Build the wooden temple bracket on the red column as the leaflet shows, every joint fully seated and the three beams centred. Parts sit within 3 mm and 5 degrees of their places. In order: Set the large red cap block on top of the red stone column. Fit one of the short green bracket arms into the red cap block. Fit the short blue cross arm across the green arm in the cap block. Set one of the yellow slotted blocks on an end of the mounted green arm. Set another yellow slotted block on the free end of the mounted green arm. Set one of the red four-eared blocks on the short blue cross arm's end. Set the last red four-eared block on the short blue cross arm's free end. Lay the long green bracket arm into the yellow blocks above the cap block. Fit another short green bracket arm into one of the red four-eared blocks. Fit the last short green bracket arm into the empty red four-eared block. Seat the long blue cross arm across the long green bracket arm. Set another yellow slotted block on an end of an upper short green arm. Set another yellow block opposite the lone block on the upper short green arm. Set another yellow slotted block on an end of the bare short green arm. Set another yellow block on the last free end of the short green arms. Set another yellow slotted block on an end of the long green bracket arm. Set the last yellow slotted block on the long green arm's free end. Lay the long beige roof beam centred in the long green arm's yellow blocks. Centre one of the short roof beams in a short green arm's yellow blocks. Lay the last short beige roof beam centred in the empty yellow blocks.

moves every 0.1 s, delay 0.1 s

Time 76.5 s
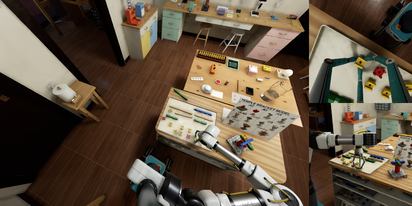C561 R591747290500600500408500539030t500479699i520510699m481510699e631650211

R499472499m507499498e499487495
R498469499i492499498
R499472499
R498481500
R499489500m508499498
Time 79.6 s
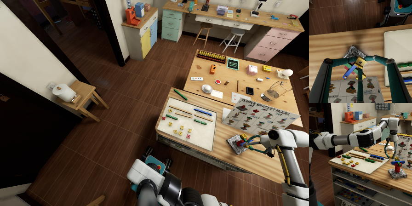C561 R670707272497600500450498587030t500480698i520510699m481510699e628642190

R537513490500509499500
R520514494
R509511497
hold
hold
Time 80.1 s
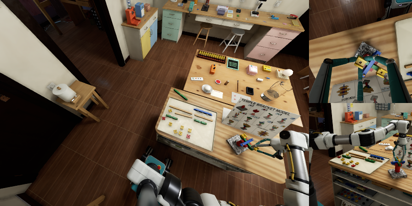C561 R685712269497600501461498592030t500480698i520510699m481510699e629643195

hold
hold
hold
R497500500500501499500
R496501500500502499500i493499498
hold
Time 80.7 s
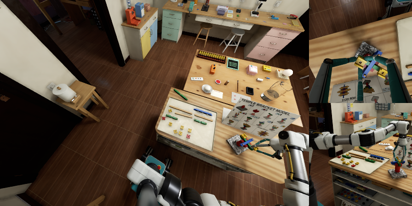C561 R685712269498600501462499593030t500480698i520510699m481510699e629643195

hold
R498500499i493499499
R498501499
R498502499
R498503500
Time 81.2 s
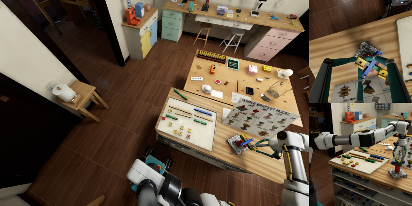C561 R685713269499600501463499593030t500480698i520510699m481510699e629643194

R499503500
R499502500
hold
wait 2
R498500500
R498501500
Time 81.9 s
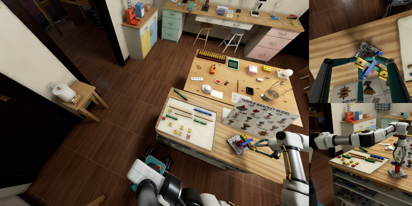C561 R685715269499600501463499593030t500480698i520510699m481510699e629644194

R498502499
R498502499
R499501499500498500500
R500500500500496500500i494499499m505499499
Rt500501500i498500500m502500500
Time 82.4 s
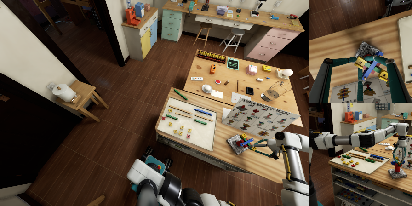C561 R685716269499600501463499593030t500480698i519510699m481510699e629644194

R500499500t500499500i501500500m499500500
Rt500498500i501501500m499501500
Rt500497500i501501500m498501500
Rt500497500i502501500m498502500
Ri502501500m498501500
